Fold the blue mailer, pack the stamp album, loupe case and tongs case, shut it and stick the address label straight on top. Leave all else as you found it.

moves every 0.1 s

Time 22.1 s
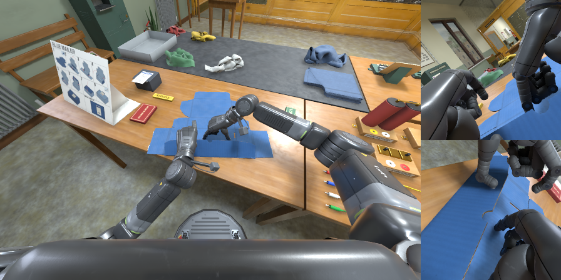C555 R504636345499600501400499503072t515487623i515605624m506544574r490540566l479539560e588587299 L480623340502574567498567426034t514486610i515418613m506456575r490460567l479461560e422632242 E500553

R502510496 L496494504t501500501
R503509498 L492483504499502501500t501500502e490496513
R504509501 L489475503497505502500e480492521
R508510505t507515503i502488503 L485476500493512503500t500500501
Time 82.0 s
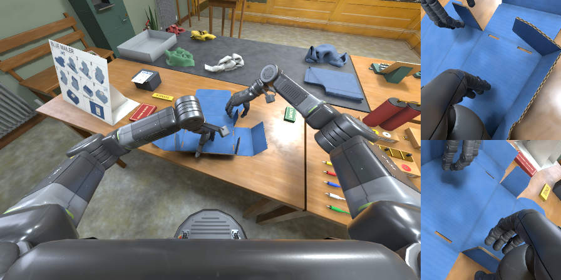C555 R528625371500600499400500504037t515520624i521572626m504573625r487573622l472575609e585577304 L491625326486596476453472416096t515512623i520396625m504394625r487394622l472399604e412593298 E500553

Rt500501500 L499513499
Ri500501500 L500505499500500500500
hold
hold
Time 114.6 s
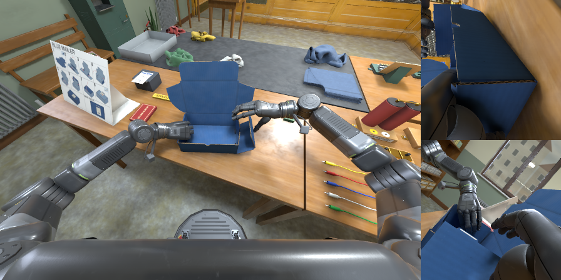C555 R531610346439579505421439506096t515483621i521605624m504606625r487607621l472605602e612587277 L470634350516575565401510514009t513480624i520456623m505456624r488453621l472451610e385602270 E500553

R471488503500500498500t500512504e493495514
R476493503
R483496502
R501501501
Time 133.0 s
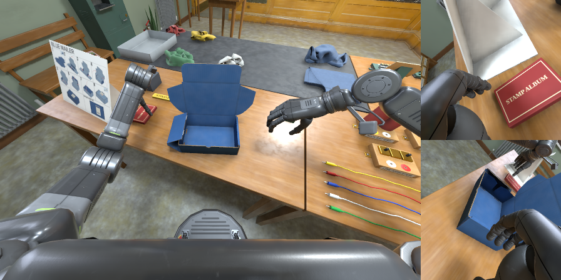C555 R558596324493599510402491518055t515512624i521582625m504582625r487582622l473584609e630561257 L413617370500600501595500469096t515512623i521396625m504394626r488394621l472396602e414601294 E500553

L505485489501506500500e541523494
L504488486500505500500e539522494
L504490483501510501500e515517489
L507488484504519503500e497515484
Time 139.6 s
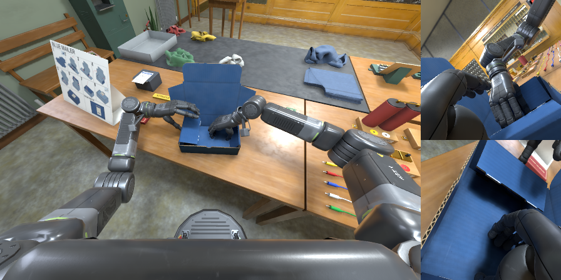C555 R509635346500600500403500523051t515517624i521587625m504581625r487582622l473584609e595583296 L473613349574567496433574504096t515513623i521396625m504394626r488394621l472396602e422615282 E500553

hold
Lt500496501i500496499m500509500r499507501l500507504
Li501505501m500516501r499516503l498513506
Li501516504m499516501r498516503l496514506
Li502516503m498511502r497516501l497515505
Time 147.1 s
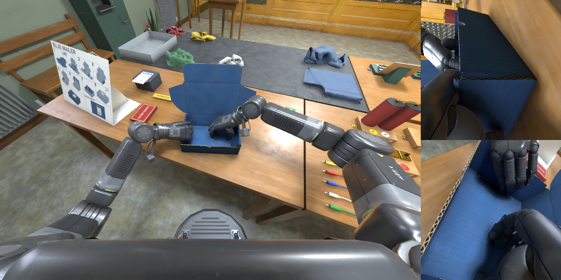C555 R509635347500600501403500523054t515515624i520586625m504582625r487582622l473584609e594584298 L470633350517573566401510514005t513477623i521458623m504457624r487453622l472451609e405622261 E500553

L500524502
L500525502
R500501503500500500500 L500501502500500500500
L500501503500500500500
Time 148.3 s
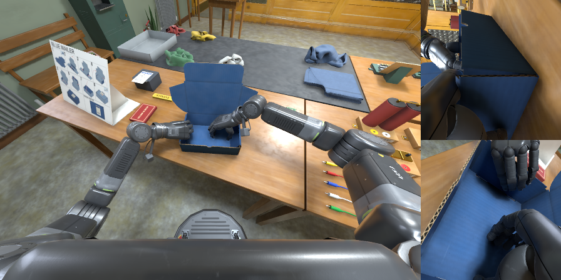C555 R509635346500600501403500523053t516514624i520582625m504582625r487582622l473584609e595583296 L471631351523569568403514520006t517478624i519457623m504457624r487453622l472451609e404621259 E500553

L498496503507506494500t496485496
L498501502505504496500t495485496
L499506501
L499509501t495485496
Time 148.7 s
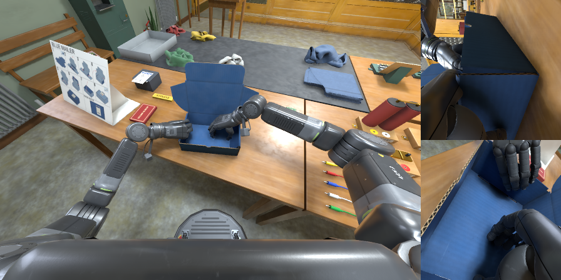C555 R509635346500600501403500523053t516514624i521582625m504582625r487582622l473584609e595583296 L471630352529565570404518524006t516477623i519457623m504456624r487453622l472451609e404621259 E500553

L498512501
L498514501t495486497
L498516500t502485497
hold
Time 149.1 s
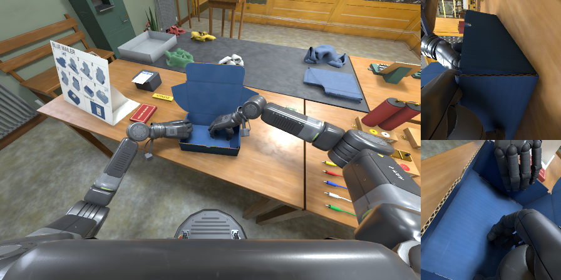C555 R509635347500600501403500523053t516514624i521582625m504582625r487582622l473584609e594584297 L470631352529566569404518523005t515477623i519457623m504456625r487453622l472451609e404621260 E500553

hold
hold
L498520501
L498523501
L498527500
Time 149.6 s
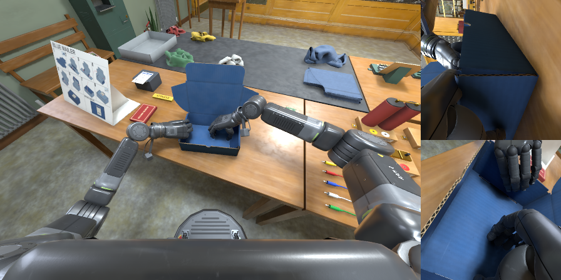C555 R509635347500600501403500523053t516514624i520582625m504582625r487582622l473584609e594584297 L470631353529566569404518523005t515476623i519457623m504456625r487453622l472451609e404621261 E500553

L498530501
R499501503 L499501503500500500500
hold
L500501503t502487497r501503498
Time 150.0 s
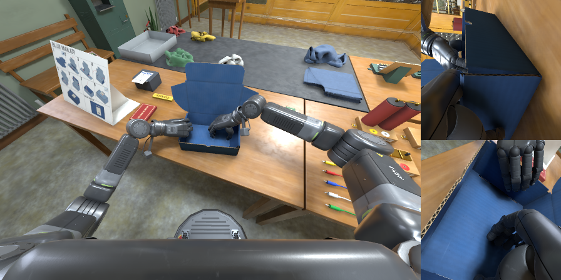C555 R509635347500600501403500523053t515514624i521582625m504582625r487582622l473584609e594583297 L470631353526570566403516521005t515475623i519456623m504455625r487453622l472451609e404620262 E500553

hold
hold
Lt502483495i500510495m501505496r500502499l501501500
Lt503471490i499516492m501508495r500503498
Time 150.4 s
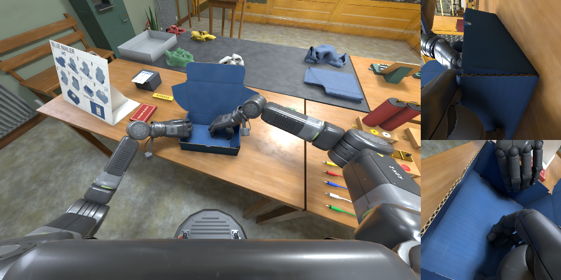C555 R509635346500600501403500523052t515514624i521582625m504582625r487582622l473584609e594583296 L470631352528568568404517522005t515476623i519456623m504455625r488453621l472450609e404621260 E500553

Lt503469489m501508495l501502499
Li499516491r501504498
hold
Lr501503499
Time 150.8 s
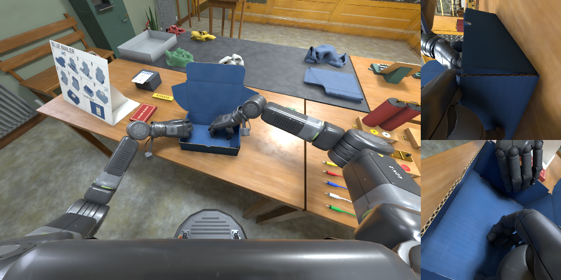C555 R509635346500600501403500523052t515514624i521582625m504582625r487582622l473584609e594583296 L470631352528568568404517522004t515475623i520457623m503455624r488454621l472451609e404621260 E500553

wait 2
L500505499
L500508499
L500510498
L500513499
L500516499i498516491r501504498l501501500
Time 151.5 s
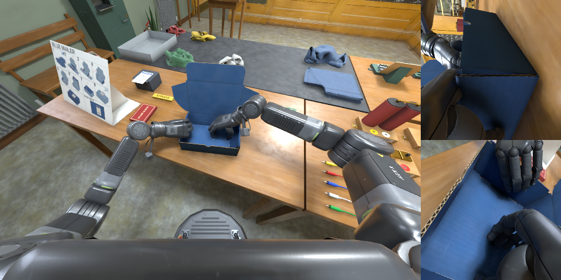C555 R509635347500600501403500523053t515514624i521582625m504582625r487582622l473584609e594583297 L470631353528568568404517522004t514475623i520457623m503455624r487453621l472451609e404621261 E500553

L500517499
R499501500500500500500 L500518499
hold
hold
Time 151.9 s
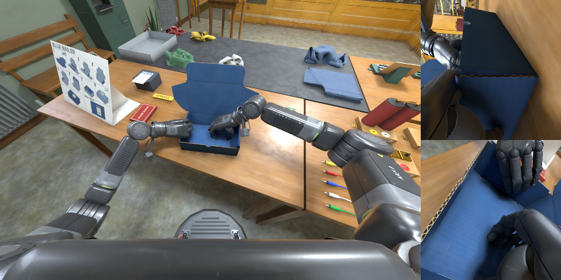C555 R509635347500600501403500523052t515514624i520582625m504582625r487582622l473584609e594584297 L470631353527568568404517521004t514475623i521457623m503455624r488453621l472450609e404621261 E500553

hold
R499496502 L500511499t504476492i498513493m502507496r501503498
R499491502 L500506499t503481495i499510495m501505497
R497479502 L500505499t503484496i499509496r501502499
R496468501t500497500 Lt503486497i499508497m502504498l500501500
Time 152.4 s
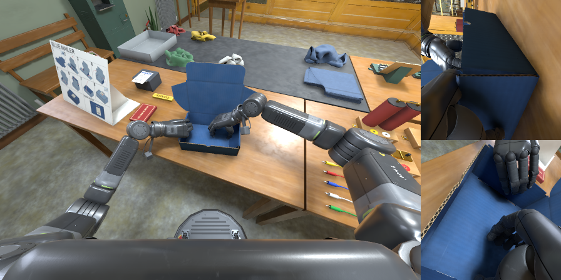C555 R509632346500600501403500523052t515514624i521582625m504582625r487582622l473584609e595582297 L470631352527568568404517522004t514475623i519456623m503455624r488453621l473451609e404620261 E500553

R496454501t500497501 Lt502488497i500507497m502503498r500501499
R496446501500501500500t500497501 Lt502489498
R497447501500505500500 Lt501490498i502506497
R499456500500510500500e504476505 Lr500501500
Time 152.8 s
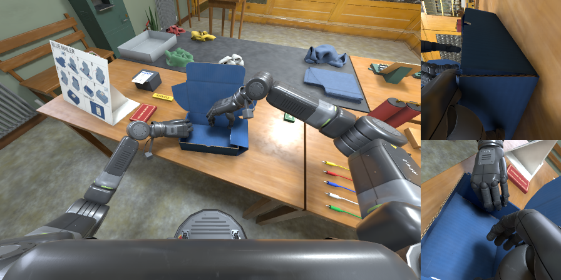C555 R507612347500600501403500525056t515511625i521582625m504582625r487582622l473584609e595574300 L471631352528568568404517522005t514476623i519457623m505455624r488453621l472451609e404621260 E500553

R502472500500518500500t500501499 Lt501490498i501505498m500502499
R504486499499525500500 Li499504498
R505496499499529500500t500501500 Lt501491498
R506499499500531500500
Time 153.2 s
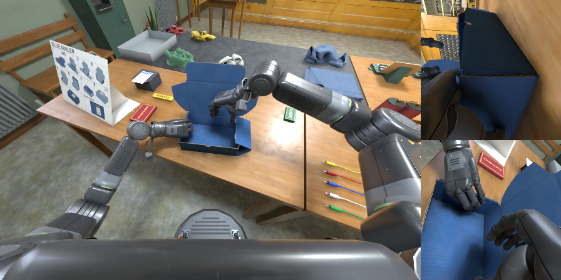C555 R509604346501600501416500554055t515512624i521582625m504582625r487582622l473584609e598569300 L471631353528568568404517522006t514476623i520457623m505455625r488453621l472451610e404621260 E500553

R506501499500532500500 Ll501501499
R506500498500532501500 L499505499
R505500498500532501500 Li500503499
R505500499500532500500
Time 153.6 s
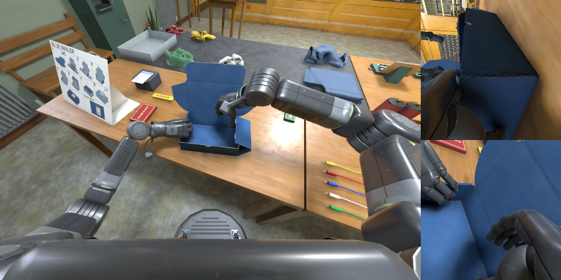C555 R511604346500600501448499585055t515512625i521582625m504582625r487582622l473584609e598569299 L470631352528568568404517522006t514477623i520457623m505455625r488453621l473451609e404621260 E500553

R505500499499532500500
R506500499499531500500
R506500499500531500500e485500509
R505500499500528500500e484499509
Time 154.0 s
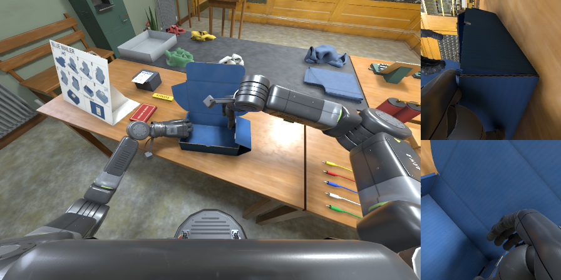C555 R514605345500600500490500599055t515512625i521582625m504582625r487582622l473584609e593570302 L470631352528568568404517522006t514476623i520456623m505455625r488453621l473451609e404621260 E500553

R504500499500522500500
R503500499500515499500
R501500499500508499500
Li500504498r500502499l501500500
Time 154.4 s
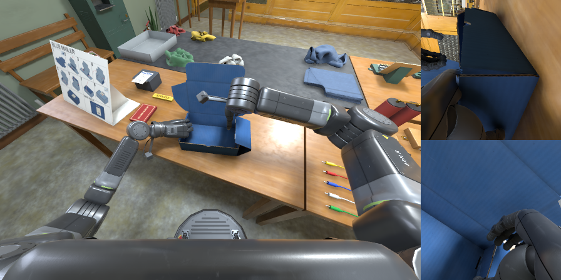C555 R515605345500600500513500599055t515512625i521582625m504582625r487582622l473584609e588571305 L471631353528568568404517522006t514476623i520456623m505455625r488453621l473451609e404621260 E500553

hold
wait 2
R500500500
R500500501
hold
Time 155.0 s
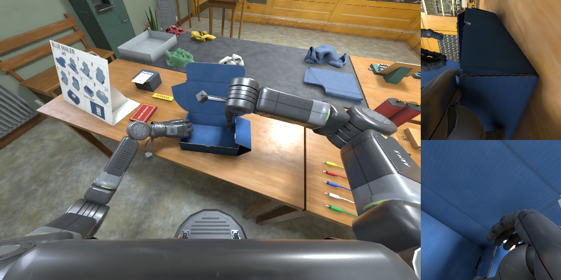C555 R515605345500600500514500599055t515512625i521582625m504582625r487582622l473584609e588571305 L470631353528568568404517522006t514476623i521456623m505455625r487453621l474450609e404621260 E500553

Lr501502499l499500500
R500500500
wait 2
Rt500499500i500501500m500499500
Rt500494500i499507501m500490497r500494498l500498500
Rt500486501i497516501m500471481r501476488l502483499
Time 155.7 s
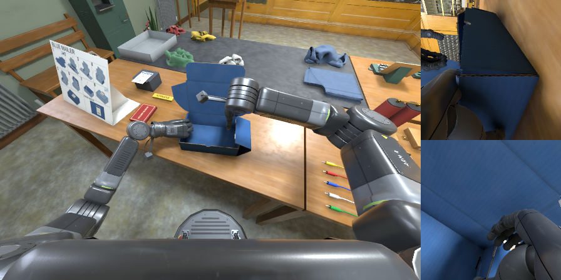C555 R515605345500600500514500599056t515511625i520584626m504579624r487580621l473584609e588571305 L470631353528568568404517522006t514476623i521456623m505455625r488453621l473450609e404621260 E500553

Rt500481499i495517499m501466462r502460465l506461484
Rt501487499i496515497m502477457r502468452l506459463 Lt501492499l501501500
Rt500489498m501491472r501485464l502476455
Rr501498484l501494470
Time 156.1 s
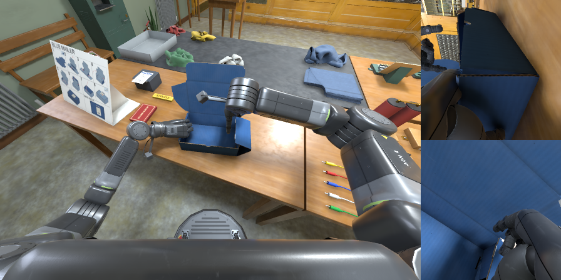C555 R515605345500600500514500599068t515491624i516604624m506544578r490540574l478538573e588571305 L470631353528568568404517522006t514476623i521456623m505455625r488453621l473450609e404621260 E500553

Rm500499496l500500489
Rr500500498l501500498
Rr500501495l501501498
Rr500500498l501500498
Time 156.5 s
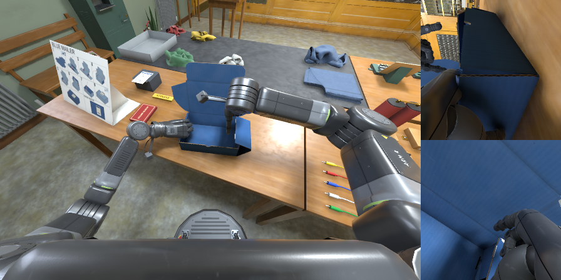C555 R515605345500600500514500599072t515488623i515605624m506543574r490540568l479539561e588571305 L470631353528567568404517522006t514476623i521456623m505455625r488453621l473450609e404621260 E500553

Rr500500498l500500499
Rr500500499l500500499
hold
Lt502491498
Lr501503499
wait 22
Ll501501500
Lr500503498
hold
hold
hold
hold
Ll500501499
hold
hold
Ll500499500
hold
hold
Ll499500500
hold
hold
hold
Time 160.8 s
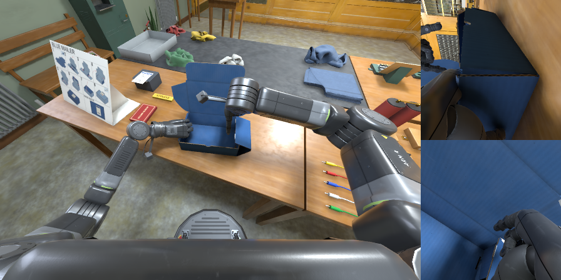C555 R515605345500600500514500599072t515488623i515605624m506543574r490540567l479539559e588571305 L470631353528568568404517522006t515476624i521456623m505455625r487454621l473450609e404621260 E500553

hold
hold
Lt501491499
hold
hold
Lt501491498
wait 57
Lr501502499
hold
hold
hold
hold
hold
hold
hold
hold
hold
hold
hold
hold
Ll501501500
hold
hold
hold
hold
hold
hold
hold
